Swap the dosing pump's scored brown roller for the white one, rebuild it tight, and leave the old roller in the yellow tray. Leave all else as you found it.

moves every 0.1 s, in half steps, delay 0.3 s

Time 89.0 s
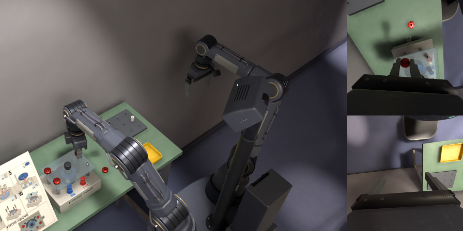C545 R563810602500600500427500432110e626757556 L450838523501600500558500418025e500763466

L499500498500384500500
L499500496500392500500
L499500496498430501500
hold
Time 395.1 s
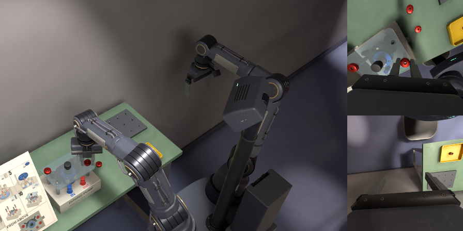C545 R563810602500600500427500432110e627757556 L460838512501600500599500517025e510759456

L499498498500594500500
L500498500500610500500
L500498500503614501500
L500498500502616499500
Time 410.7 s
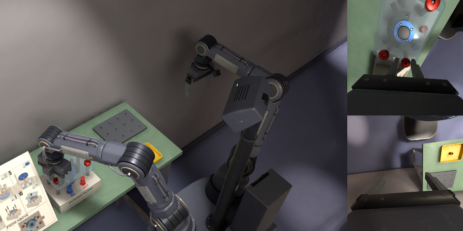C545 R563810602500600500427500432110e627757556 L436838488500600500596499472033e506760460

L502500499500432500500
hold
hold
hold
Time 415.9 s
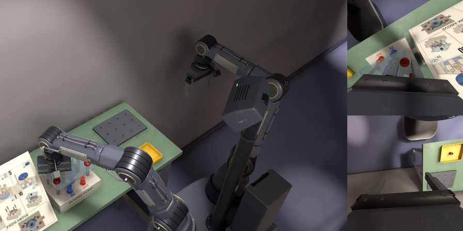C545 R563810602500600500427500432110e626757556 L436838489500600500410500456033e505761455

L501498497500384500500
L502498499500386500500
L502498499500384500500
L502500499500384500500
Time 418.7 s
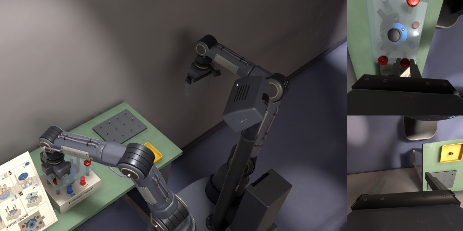C545 R563810602500600500427500432110e626757556 L436838489500600500556499417025e506760458

L498498501503616501500
L498498501501616502500
L498498501501614502500
L498498501503614501500
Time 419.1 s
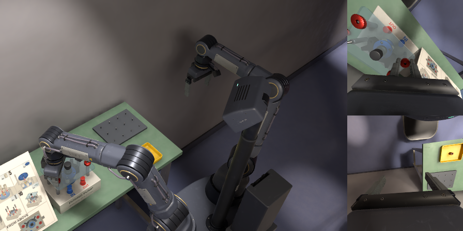C545 R563810602500600500427500432110e626757556 L436838488501600499470500405025e505761456

L499498503503616501500
L499498503503618501500
L499498503502616499500
L499498503500616500500
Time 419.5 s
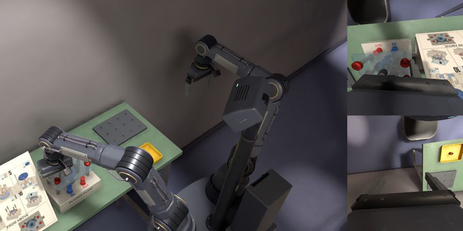C545 R563810602500600500427500432110e626757556 L436838488500600499408500462025e505761455

L501498502501618502500
L501498502502616499500
L501498502502616499500
L501498502501614502500
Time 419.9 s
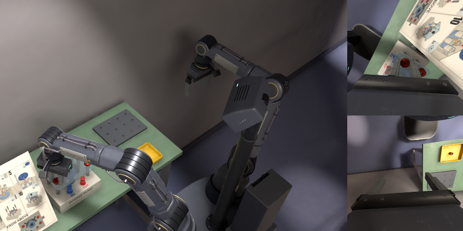C545 R563810602500600500427500432110e626757556 L436838488500600499412501547025e504762454

L503498501501608502500
L503498501503566501500
hold
hold
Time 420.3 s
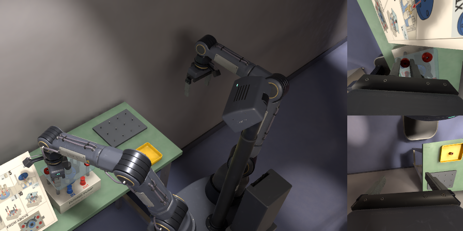C545 R563810602500600500427500432110e626757556 L436838488500600499479501598025e503762453

hold
L503498501500500500510
L503498501500500500507
hold
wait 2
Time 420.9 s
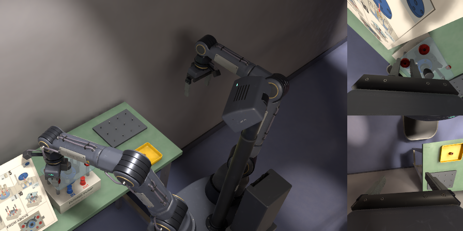C545 R563810602500600500427500432110e626757556 L436838488500600499498501600025e504762453

hold
L501498497500474500500
L501498497500428500500
L502500499500394500500
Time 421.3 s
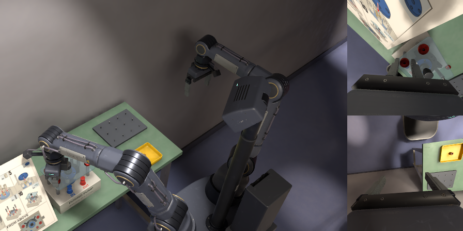C545 R563810602500600500427500432110e627757556 L436838489500600499498501600032e504762453

L502500499500386500500
L502498499500386500500
L502498499500386500500
L502498499500386500500
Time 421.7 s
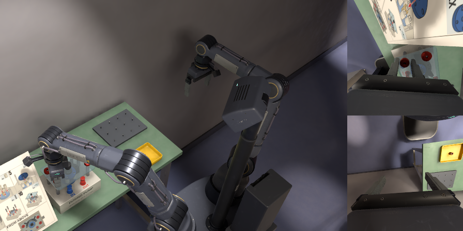C545 R563810602500600500427500432110e627757556 L436838489500600500443501582032e504762454

L504500499500386500500
L502498499500382500500
L502498499500384500500
L501498497500384500500
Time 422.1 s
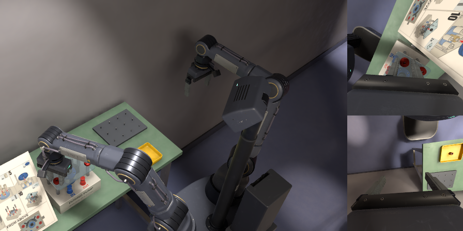C545 R563810602500600500427500432110e627757556 L436838489500600500401500510032e504761455

L502498499500384500500
L502498499500384500500
L502500499500382500500
L502500499500386500500
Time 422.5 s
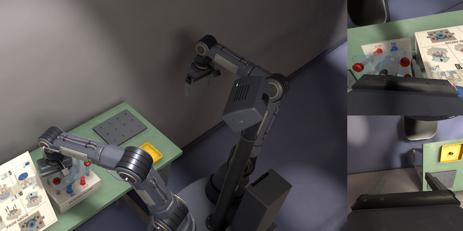C545 R563810602500600500427500432110e626757556 L436838488500600500428500430032e505761456

L502498499500382500500
L502498499500384500500
L502498499500384500500
L502498499500384500500
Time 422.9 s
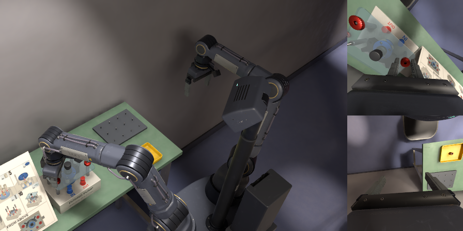C545 R563810602500600500427500432110e626757556 L436838489500600500508500400032e505761457

L501498497500382500500
L501498497500384500500
L502498499500384500500
L502498499500382500500
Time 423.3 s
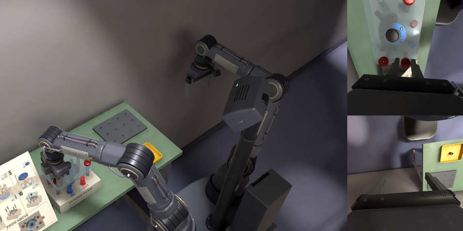C545 R563810602500600500427500432110e626757556 L436838489500600499582499443032e506760459

L502500499500386500500
L502500499501412502468
L502498499501458502500
L502498499500488500500
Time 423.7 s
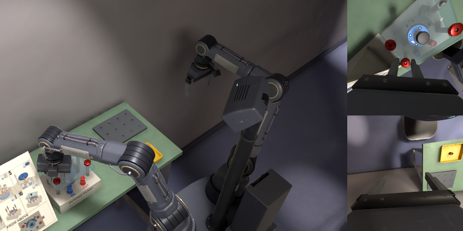C545 R563810602500600500427500432110e627757556 L436838489501600500596500528032e506760461

L502498499
hold
hold
L501498497500526500500
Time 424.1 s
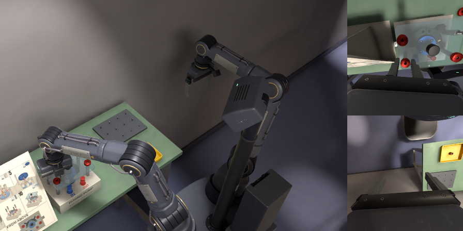C545 R563810602500600500427500432110e627757556 L436838489500600500584500554025e507760461

L501498497500572500500
L501500497500606500500
L501500497500616500500
L499500498500616500500
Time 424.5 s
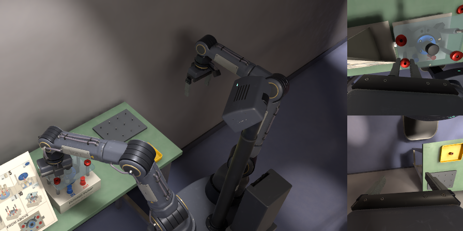C545 R563810602500600500427500432110e627757556 L436838489500600500591500541025e506760460

L499498498501616502500
L499498498501614502500
L499498498500614500500
L497498499500614500500
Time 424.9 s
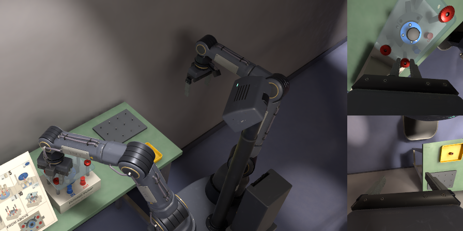C545 R563810602500600500427500432110e626757556 L436838489500600499590500456025e506760458

L497498499503616501500
L497498499503616501500
L497498499501618502500
L498498501501616502500
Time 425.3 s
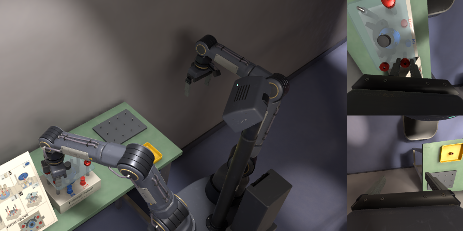C545 R563810602500600500427500432110e626757556 L436838488501600499525499403025e505761457

L498498501501618502500
L498498501503616501500
L498498501503616501500
L499498503503618501500
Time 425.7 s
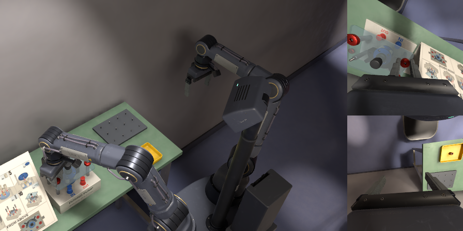C545 R563810602500600500427500432110e626757556 L436838488501600499441500419025e505761456

L499498503503616501500
L499498503503614501500
L501498502503618501500
L501498502502618499500
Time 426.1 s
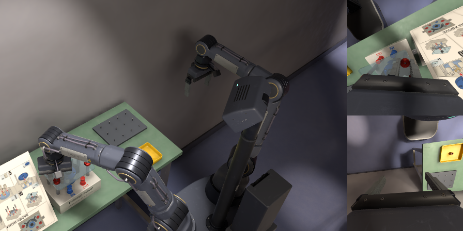C545 R563810602500600500427500432110e626757556 L436838488500600499401500484025e504761455

L501498502500616500500
L501498502501616502500
L501498502501618502500
L503498501502590499500
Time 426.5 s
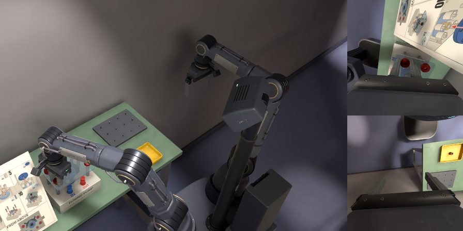C545 R563810602500600500427500432110e626757556 L436838488500600500431501573025e504762453

L503498501502542499500
hold
hold
hold
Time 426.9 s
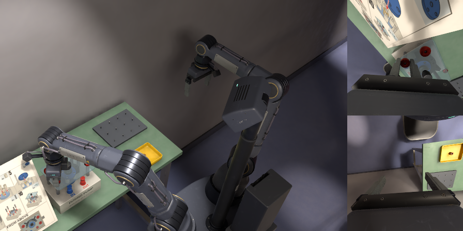C545 R563810602500600500427500432110e626757556 L436838488501600499497501600025e503762453

hold
L503498501501500502510
L503498501501500502507
hold
hold
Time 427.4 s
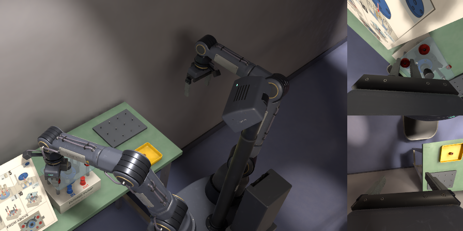C545 R563810602500600500427500432110e626757556 L436838488500600499499501600025e503762453

L501498497500472500500
L501498497500426500500
L502500499500396500500
L502500499500388500500
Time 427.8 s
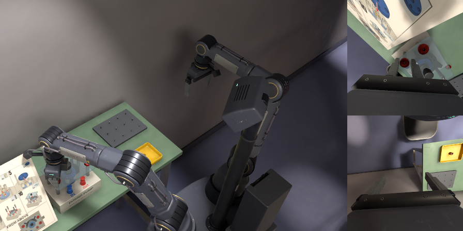C545 R563810602500600500427500432110e627757556 L436838489500600500491500600032e504762453

L501498497500382500500
L502498499500384500500
L502498499500384500500
L502500499500386500500
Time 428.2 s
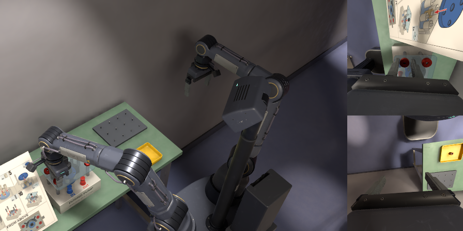C545 R563810602500600500427500432110e627757556 L436838488500600500420500560032e504762454

L502498499500384500500
L502498499500384500500
L502498499500382500500
L502500499500384500500
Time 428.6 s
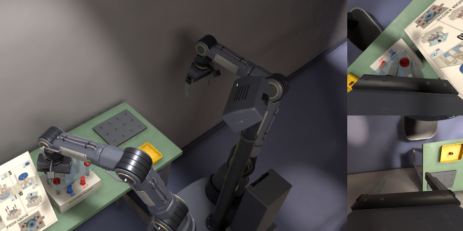C545 R563810602500600500427500432110e627757556 L436838489500600500402500478032e504761455

L502498499500382500500
L502498499500384500500
L501498497500384500500
L501498497500386500500
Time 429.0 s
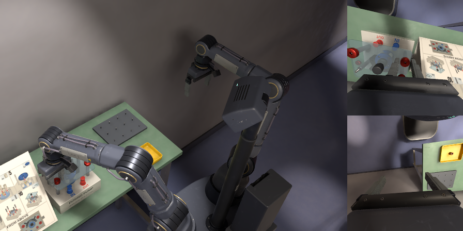C545 R563810602500600500427500432110e626757556 L436838489500600500455500411032e505761456

L502498499500384500500
L502498499500382500500
L502498499500384500500
L502500499500384500500
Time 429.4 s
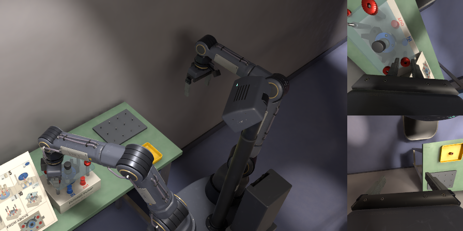C545 R563810602500600500427500432110e626757556 L436838488500600499540499408032e505761458

L502500499500384500500
L502498499500384500500
L502498499500382500500
L504498499500384500500
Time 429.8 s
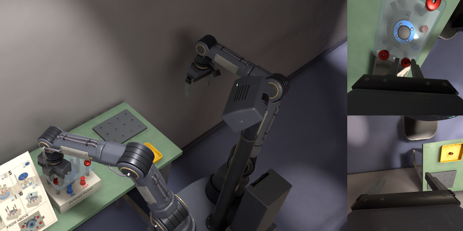C545 R563810602500600500427500432110e627757556 L436838489501600500596499472032e506760459

L504498499500412500468
L502500499500460500500
hold
hold
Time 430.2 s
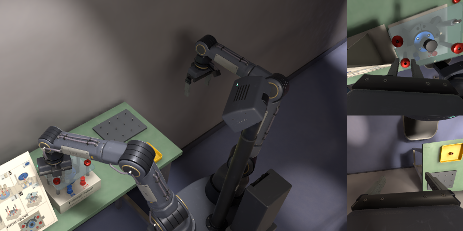C545 R563810602500600500427500432110e627757556 L436838489501600500586500550032e507760461

hold
hold
L501498497501526502500
L501498497501572502500
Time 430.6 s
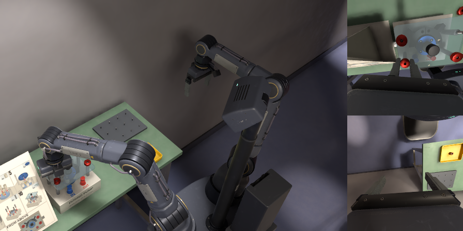C545 R563810602500600500427500432110e627757556 L436838489501600500584499554025e506760461

L501498497501604502500
L501498497501614502500
L499498498501616502500
L499498498501614502500
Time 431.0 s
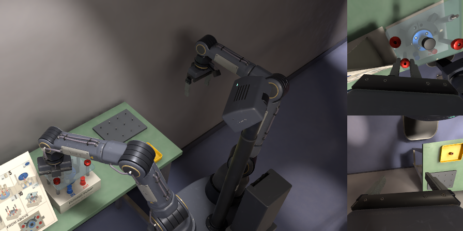C545 R563810602500600500427500432110e627757556 L436838489501600500599499510025e506760460

L499498498501616502500
L497498499501618502500
L497498499501616502500
L497498499503616501500
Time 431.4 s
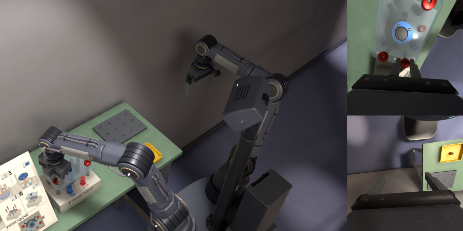C545 R563810602500600500427500432110e627757556 L436838489501600500572499430025e506760458

L497498499503614501500
L497498499503616501500
L496498501503618501500
L496496501503614501500
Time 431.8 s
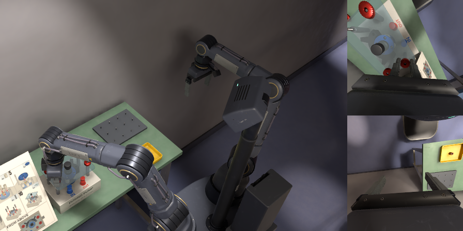C545 R563810602500600500427500432110e626757556 L436839488501600499492499400025e505761457

L496496501503614501500
L499496503503614501500
L499496503503618501500
L499496503504616501500
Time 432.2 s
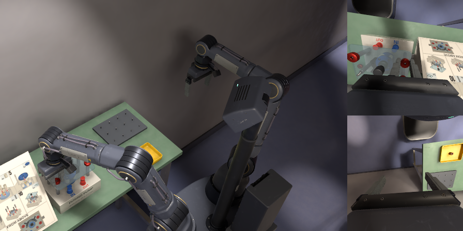C545 R563810602500600500427500432110e626757556 L436839488501600499418500442025e504761456

L499496503504616501500
L499496503502618499500
L501496502501618502500
L501496502501616502500
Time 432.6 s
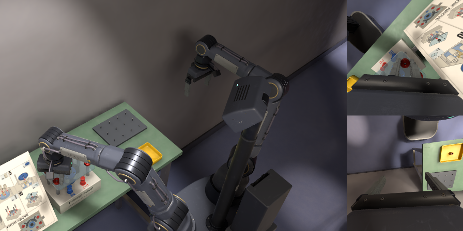C545 R563810602500600500427500432110e626757556 L436839488500600500403500526025e504762454

L501498502502618499500
L501498502502618499500
L503498501501592502500
L503498501501546502500
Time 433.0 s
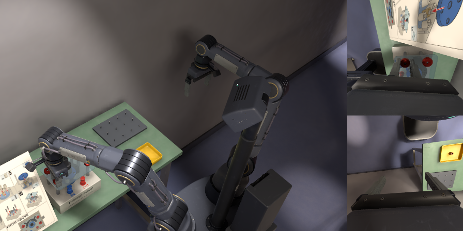C545 R563810602500600500427500432110e626757556 L436839488501600500458501591025e503762453

hold
hold
L503498501500524500500
L502498499500544500500
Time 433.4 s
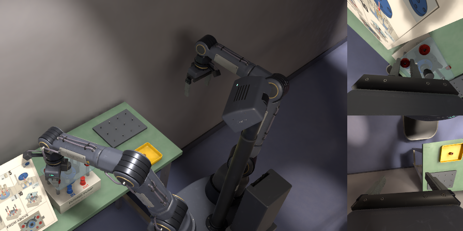C545 R563810602500600500427500432110e626757556 L436839488500600500498500600025e503762453

L502498499500534500500
hold
hold
L502498499500502500514
